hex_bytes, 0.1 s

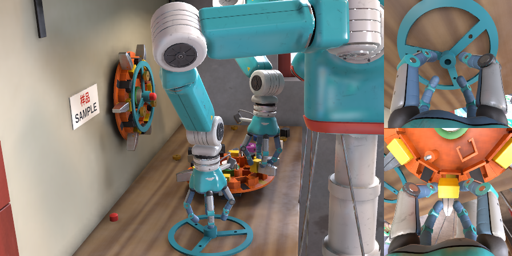R 166 487 1264, -9 99 -11, 99 9 4, 34, tips 0 -27 123, 30 0 123, 0 20 123, -20 0 123. L 17 542 1062, 1 100 1, 100 -1 5, 50, tips 0 32 123, 32 0 124, 0 -31 123, -31 0 123. Base. Camera 592, -1 29 96, 100 5 0

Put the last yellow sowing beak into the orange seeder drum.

8018018138238197F9D8A8008008008008008008008008008008008008008008008008008009A7800800800800800800800800800800800800800800800
